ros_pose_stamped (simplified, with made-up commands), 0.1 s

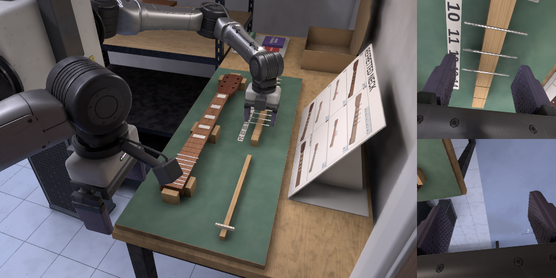R 380 -301 274, 0 0 -100, 0 -100 0, 94. L 515 266 63, -1 0 -100, 100 -3 -1, 69. Base. Camera 606 -572 638, -23 75 -62, 96 29 -1
right_pose: {position: {x: 0.3798, y: -0.3005, z: 0.2742}, orientation: {x: -1.000, y: 0.000, z: 0.000, w: 0.000}}
right_gripper: {position: 0.0940}
left_pose: {position: {x: 0.5154, y: 0.2657, z: 0.0632}, orientation: {x: -0.716, y: -0.698, z: 0.002, w: 0.003}}
left_gripper: {position: 0.0692}
base: {forward: 0.0000, left: 0.0000, turn_left: 0.000}

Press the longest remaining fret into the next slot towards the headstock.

right_pose: {position: {x: 0.3802, y: -0.3005, z: 0.2743}, orientation: {x: -1.000, y: 0.000, z: 0.000, w: 0.000}}
left_pose: {position: {x: 0.5157, y: 0.2651, z: 0.0627}, orientation: {x: -0.715, y: -0.699, z: 0.000, w: 0.002}}
base: {forward: 0.0000, left: -0.0002, turn_left: 0.000}
